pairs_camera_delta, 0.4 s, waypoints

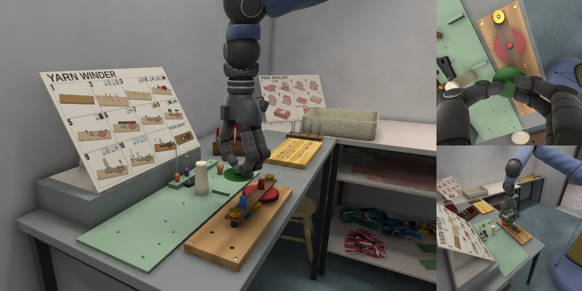R 49 53 687, 0 95 30, 57 25 -79, 16, tips 0 -21 159, 15 18 160, -15 18 161. Base. Camera 373, 0 -96 -29

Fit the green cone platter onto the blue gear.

position x=+5 y=+31 z=-41 rotation rx=-0.6 ry=+2.2 rz=+0.3 grip=-15 thumb thumb_x=+0 thumb_y=+6 thumb_z=-3 index index_x=+0 index_y=-5 index_z=-2 middle middle_x=+0 middle_y=-6 middle_z=-2 | base forward=+0 left=+0 turn_left=+0.0
